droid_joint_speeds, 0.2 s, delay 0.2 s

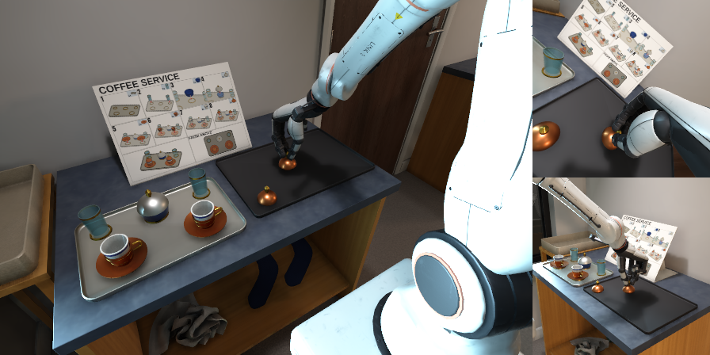R joints 18 12 120 45 25 -78, 611 -94 878, 0 0 -100, 99 17 0, 2, tips 22 54 176, 34 77 178, 8 78 178, -14 57 89, -30 56 80. Torso joints 459. Base. Camera 20 311 1348, 69 -38 -62, -50 -87 -2

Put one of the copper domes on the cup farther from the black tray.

[-0.46, -0.28, 0.17, -0.36, -0.08, 0.60, 1.00, -0.001, 0.019, -0.005, -0.005, -0.013, -0.003, 0.001, -0.005, -0.001, -0.002, 0.003, -0.013, -0.004, 0.005, -0.014, 0.000, 0.000, 0.000, 0.00]
